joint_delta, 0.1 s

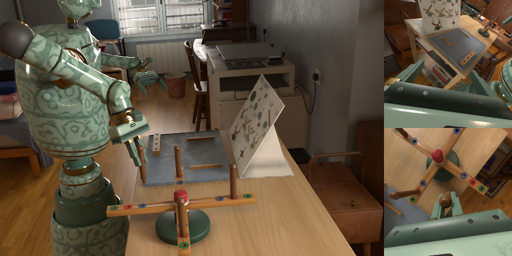R joints 34 124 -56 142 80 -56 -74, 277 -485 972, 24 -24 -94, -72 -69 -1, 16. L joints -42 65 29 122 138 -53 126, 355 307 947, 41 -78 -47, -85 -51 11, 110. Torso joints 324. Base. Camera 320 -1533 1486, 10 92 -38, 99 -13 -6

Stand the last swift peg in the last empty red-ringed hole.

R521559425471507558480484 L499500502501500500502500 B500500500
